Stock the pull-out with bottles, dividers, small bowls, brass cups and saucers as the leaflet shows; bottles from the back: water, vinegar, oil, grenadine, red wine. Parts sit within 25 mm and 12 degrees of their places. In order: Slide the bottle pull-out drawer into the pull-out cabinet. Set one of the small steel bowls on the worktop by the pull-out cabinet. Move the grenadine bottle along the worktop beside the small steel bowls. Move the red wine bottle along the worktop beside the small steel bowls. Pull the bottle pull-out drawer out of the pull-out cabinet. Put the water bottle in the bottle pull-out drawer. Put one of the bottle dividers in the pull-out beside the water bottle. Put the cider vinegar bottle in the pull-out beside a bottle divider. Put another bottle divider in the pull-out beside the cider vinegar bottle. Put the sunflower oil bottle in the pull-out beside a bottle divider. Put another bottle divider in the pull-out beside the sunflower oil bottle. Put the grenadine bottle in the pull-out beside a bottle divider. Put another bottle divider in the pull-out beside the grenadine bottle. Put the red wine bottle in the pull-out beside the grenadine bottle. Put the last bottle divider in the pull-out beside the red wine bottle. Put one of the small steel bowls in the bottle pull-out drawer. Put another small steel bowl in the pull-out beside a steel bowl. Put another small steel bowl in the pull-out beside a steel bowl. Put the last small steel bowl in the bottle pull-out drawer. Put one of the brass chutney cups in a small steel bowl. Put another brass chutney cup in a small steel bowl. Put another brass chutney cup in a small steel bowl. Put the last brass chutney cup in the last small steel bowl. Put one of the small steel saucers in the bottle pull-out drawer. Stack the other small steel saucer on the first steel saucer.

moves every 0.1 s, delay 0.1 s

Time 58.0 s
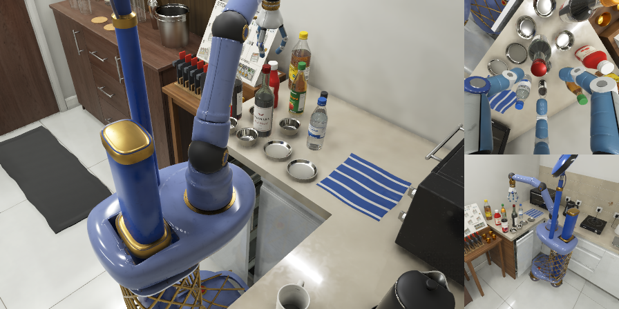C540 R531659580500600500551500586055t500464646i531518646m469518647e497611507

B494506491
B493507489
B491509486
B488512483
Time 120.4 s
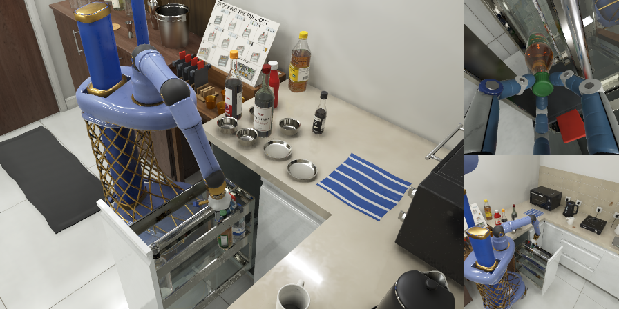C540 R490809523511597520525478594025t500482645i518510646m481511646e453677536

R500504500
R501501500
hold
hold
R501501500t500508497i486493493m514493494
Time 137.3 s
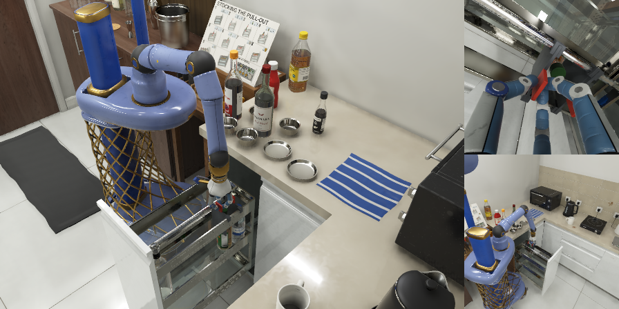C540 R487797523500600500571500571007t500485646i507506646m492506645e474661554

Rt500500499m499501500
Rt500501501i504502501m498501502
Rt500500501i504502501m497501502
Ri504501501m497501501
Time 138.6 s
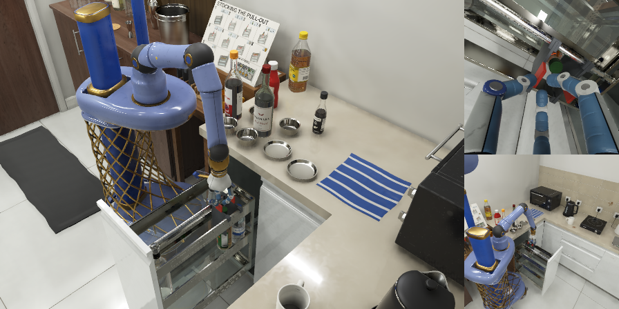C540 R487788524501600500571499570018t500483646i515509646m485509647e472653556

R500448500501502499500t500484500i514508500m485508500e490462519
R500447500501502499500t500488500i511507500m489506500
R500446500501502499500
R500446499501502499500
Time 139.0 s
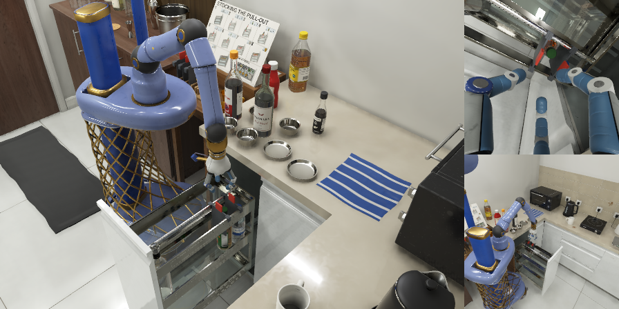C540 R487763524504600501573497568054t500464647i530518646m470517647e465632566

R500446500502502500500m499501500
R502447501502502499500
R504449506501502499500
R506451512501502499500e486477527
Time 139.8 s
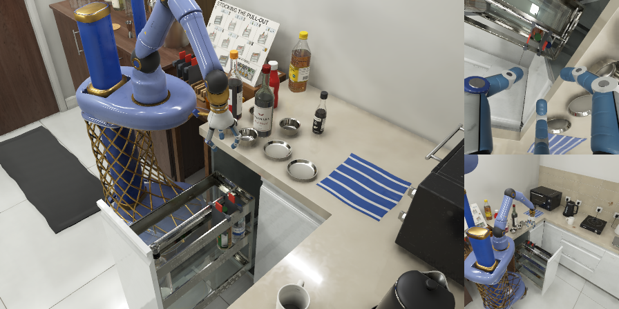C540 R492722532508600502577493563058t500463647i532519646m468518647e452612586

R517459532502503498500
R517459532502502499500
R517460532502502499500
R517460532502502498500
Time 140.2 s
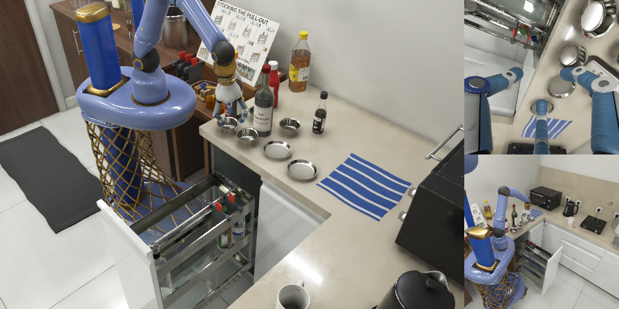C540 R500702548511599504580489559058t500463647i532519646m468518647e441605598

R517460532502502498500
R517460532502502498500
R516460532502502498500
R516460532502502498500
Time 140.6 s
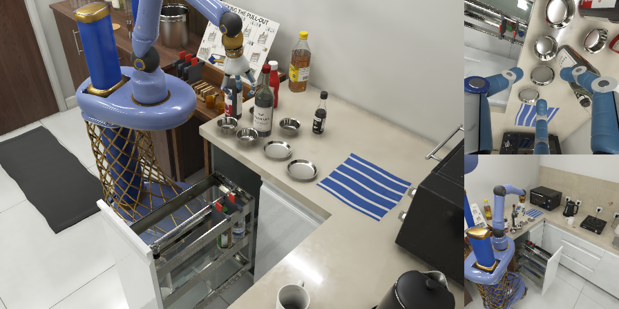C540 R507686560514599505581486557058t500463647i532519646m468518647e435602603

R517463533502503498500
R518467534502503498500
R520475537502503498500
R522484540503503498500
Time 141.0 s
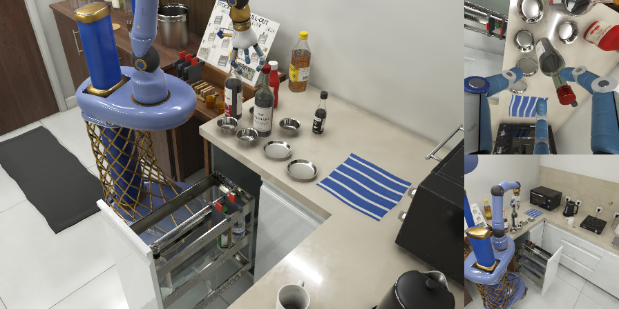C540 R514670574517598506583482553058t500463647i532519646m468518647e431601606

R524493543503503497500
R526499545503504497500
R526501546503504497500
R527502546503503497500
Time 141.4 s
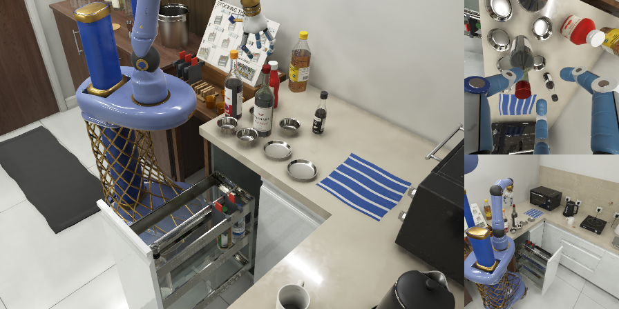C540 R525666593521597508585478547058t500463647i532519646m468518647e434602609

R527502546503503497500
R527501546502503497500
R527500546502502497500
R527499546502502497500
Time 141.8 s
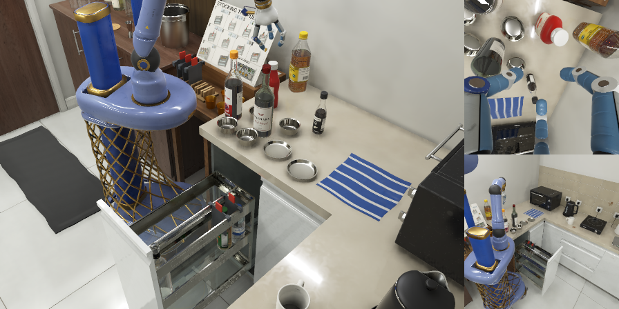C540 R538666613525596510587473542058t500463647i532519646m468518647e441604612

R527499546
R527500546501501498500
R528500546502502498500e527515520
R527499546502502498500
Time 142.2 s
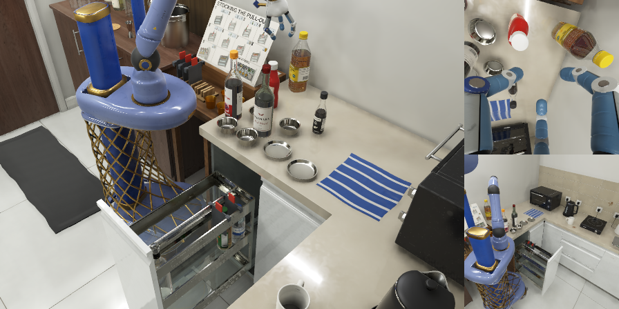C540 R550666634528596511587470540058t500463647i532519646m468518647e453608617

R527499546501501497500
R527500544502501498500
R524503539502501498500
R520507532501501498500
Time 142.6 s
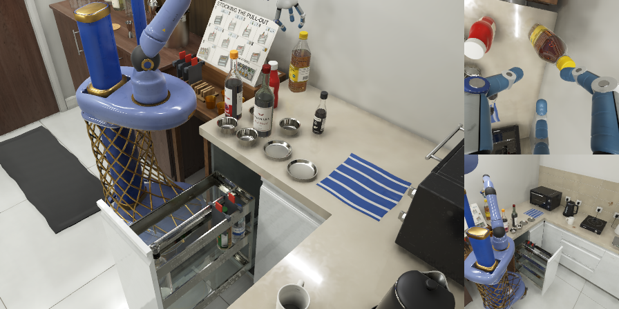C540 R562666654530595512587468537058t500463647i532519646m468518647e466618627

R513508521501501498500
R507508512
R503504505
hold
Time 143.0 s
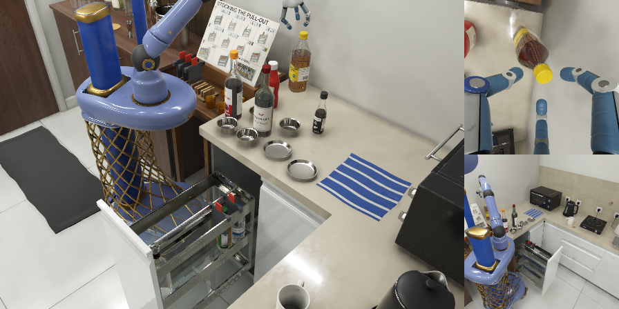C540 R569669664531594512587466535058t500463647i532519646m468518647e473626632

hold
hold
hold
R503505499
R507512498
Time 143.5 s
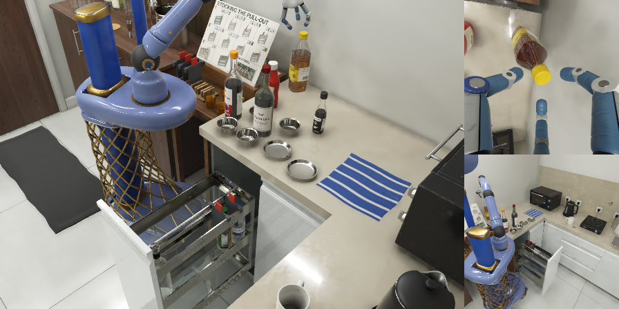C540 R569669664532594513587466535058t500463647i532519646m468518647e473626632

R511519497
R513522497t500503500i498499500m502499500
R511521500t500508500i494496500m507496500
R507517502t500512500i490494500m510494500
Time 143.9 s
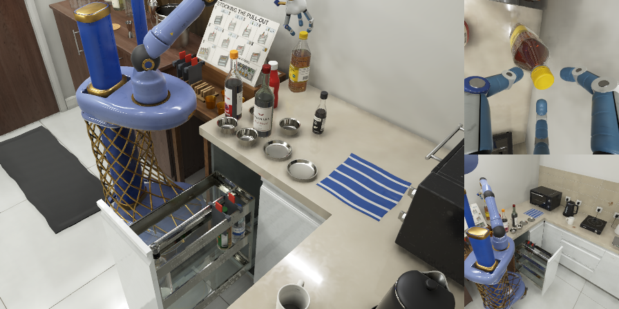C540 R574677663532594513587466535057t500463646i532519646m468518647e477629632

R503509501t500512500i490494500m510494500
R500503500t500512500i490494500m511494500
Rt500512500i490494500m500500499
Rt500504498i493496497m508495496
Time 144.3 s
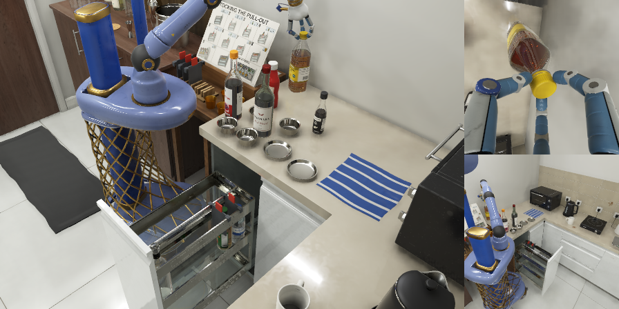C540 R576681664532594513587466535033t500478647i522513647m477514648e478631632

Rt500513492i480488488m523486487
Rt500521486i471482479m533480478
Rt500518490i476487485m527485484
Rt500517491m526485485
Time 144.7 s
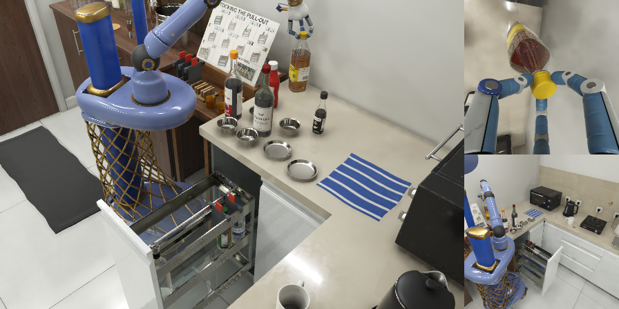C540 R576682664532594513587466535030t500480645i521511646m478513646e478631633

hold
Ri476488486
hold
R499498500
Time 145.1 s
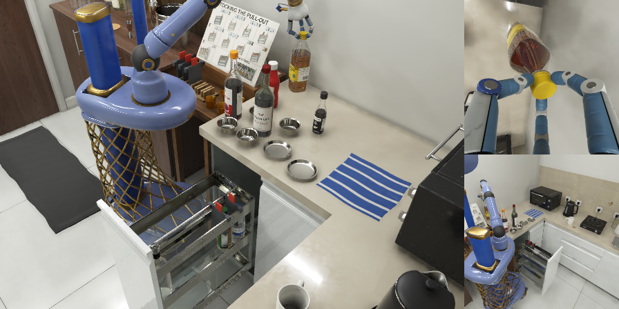C540 R576682664532594513587466535030t500479645i521511646m478513646e478631633

hold
hold
R499496500
R499493499
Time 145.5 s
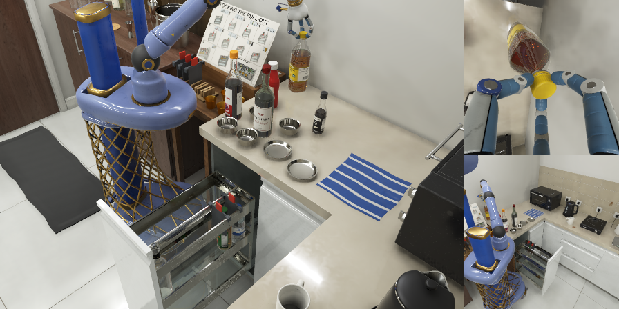C540 R575682664532594513587466535030t500479645i521511646m478512646e478631633

R499488496500500500500t500518491i474489485m528485484
R498484492t500521489i471487482m531484481
R496483486500499500500t500524487i469485479m534483478
R495480480t500525486i468484478m535482476
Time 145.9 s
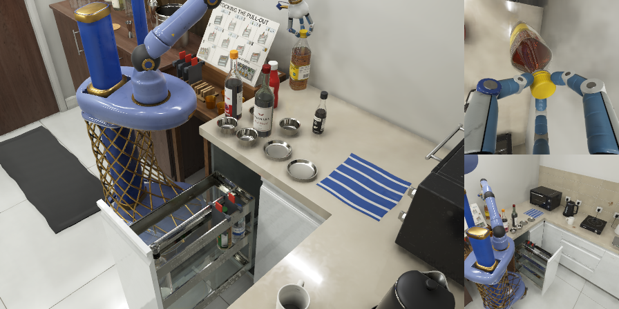C540 R575678662531594513587466536030t500479645i520511646m478512646e478630631

R494479473500499501500
R492480467i468485478
R491483460499498501500
R490484454
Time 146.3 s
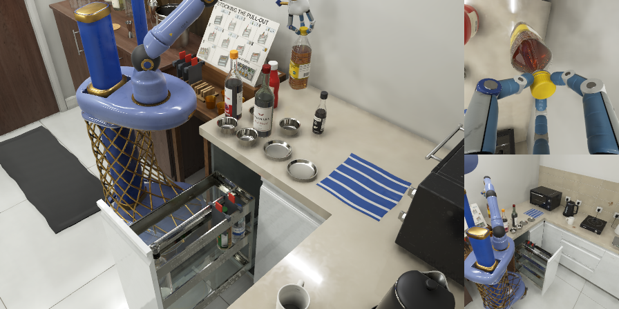C540 R573671651530595513587467537029t500479645i520511646m478512646e476626626

R489487449500498500500
R488489447500497500500
R488490446499497501500
R488490446499498501500
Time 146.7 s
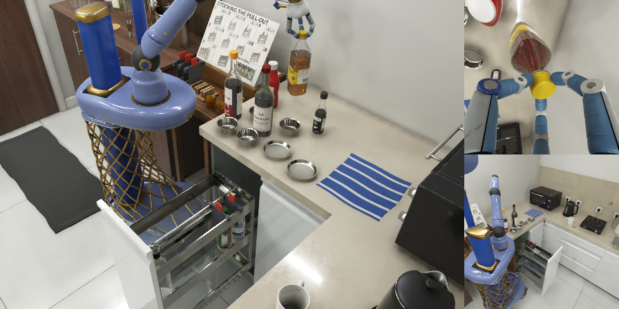C540 R568667630529595514586468540029t500479645i520511645m478512646e470619616

R488491446500498501500
R488490446500497500500
R489490447499497500500
R488491447499498501500
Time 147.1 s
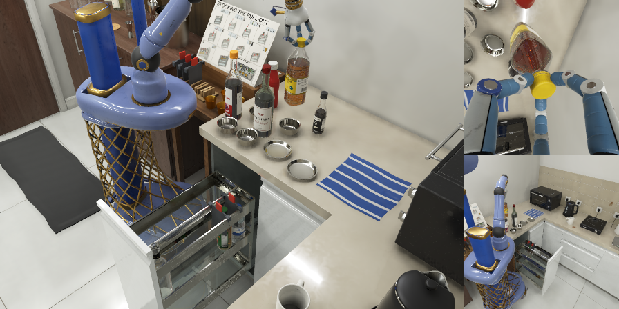C540 R563664606527595514584469544029t500479645i520511645m478512646e466616606

R488492447500498501500
R487492447500497500500
R485493448499497500500
R483495449499498500500
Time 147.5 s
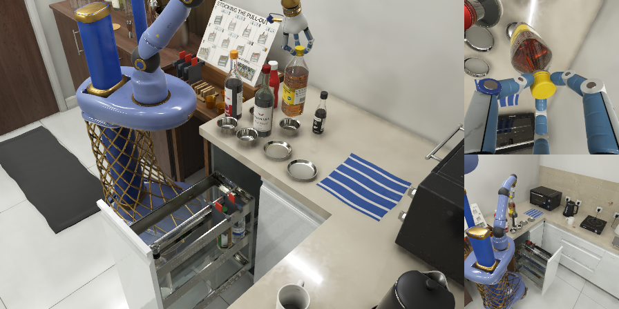C540 R557661583526595515583470547029t500479645i520511645m478512646e465617597

R481497449500498500500
R479499450500497501500
R477501451499497501500
R475502453499497500500
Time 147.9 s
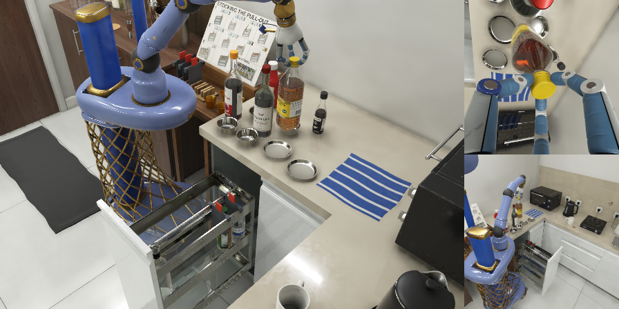C540 R548661558524596516581471551029t500479645i520511645m478512646e463619585

R471505456500497500500e492500485
R469508458500497500500i467486478m536483476
R468511462499497501500
R466513466499497501500
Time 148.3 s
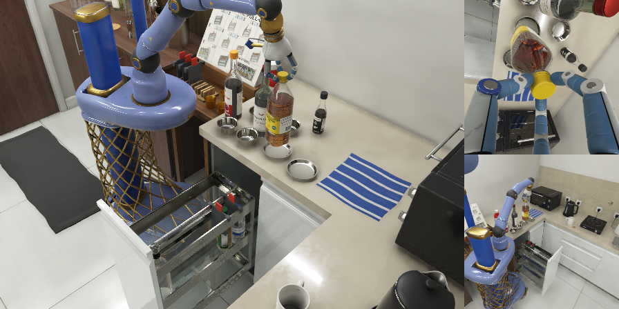C540 R537665541524596517578471555029t500479645i520511645m478512646e459619580

R463516471499497500500
R461518475500497500500
R459521479500497501500
R457523481499497501500
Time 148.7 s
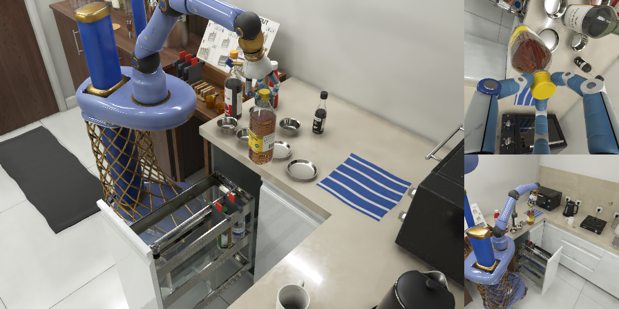C540 R519674526522596517575472559029t500479645i520511645m478512646e450615576

R456525484499497500500
R455525486500497500500
R456526486500497501500
R458527486499496501500
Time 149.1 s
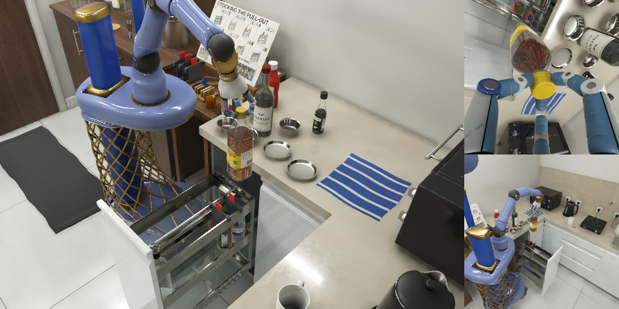C540 R502685520522596518573472563029t500479645i520511646m478512646e444613576

R462529488499495501500
R466531490500495501500
R472534491500495501500
R477534493499495500500t499524487i468485478m537483475
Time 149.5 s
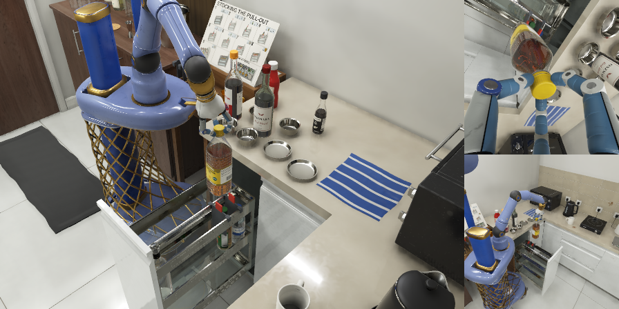C540 R483702515519596519568473568029t500479645i520512646m478512646e439614571

R483531495499495500500
R487528496500495501500
R493524498500495500500
R497520500499496500500
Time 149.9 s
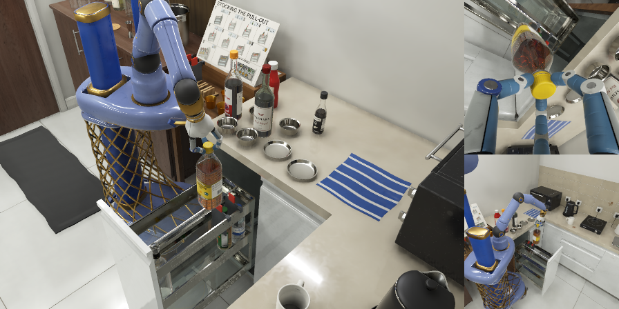C540 R477715513517596521563473573029t500479645i520511645m478512646e439617566

R498514501499497500500
R500508500
R500503500
R500498500500500500500
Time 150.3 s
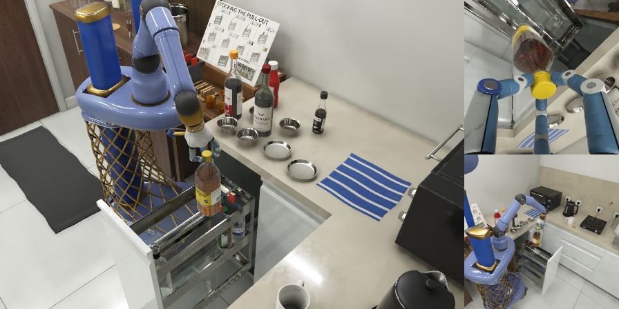C540 R476724512517596521559473576029t500480645i520511645m478512646e440620563

hold
hold
R499500501
R499504502
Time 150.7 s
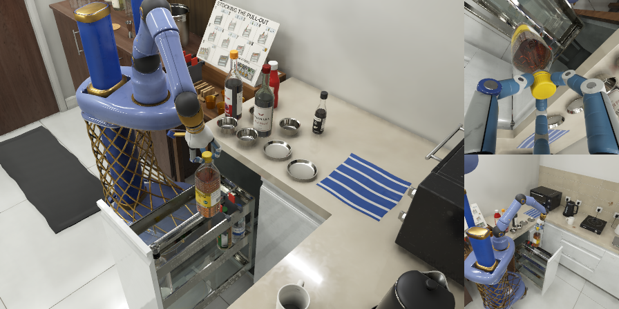C540 R476724512516596521559473576029t500480645i520511645m478512646e440620563

R500511503
R500518504t499523487
R500526503
R500529502
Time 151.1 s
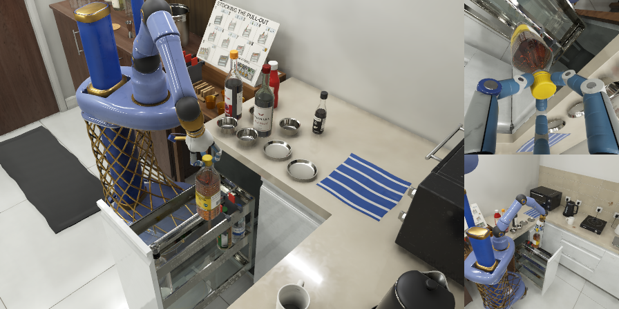C540 R476730514517596521559473576029t500479645i520511645m478512646e441621561

R499526501e508512490
R499519500t499523487m537482474
R499509500
hold
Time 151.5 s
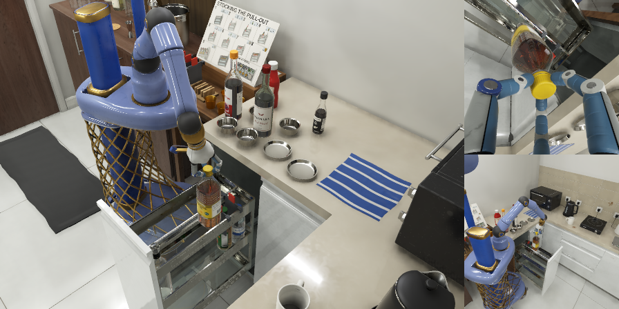C540 R476743514516596521559473576029t500479645i520511645m478512646e444627556

hold
hold
R500502500
R500510500
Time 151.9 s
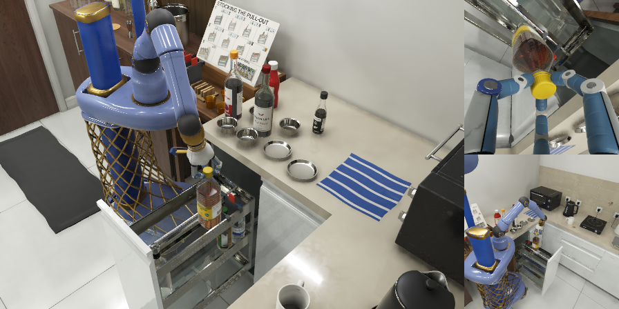C540 R476743514517596521559473576029t500479645i520511645m478512646e444627556

R500521500501500500500
R500532500
R500541499501500499500t499523488i467486478m537482475
R500547500
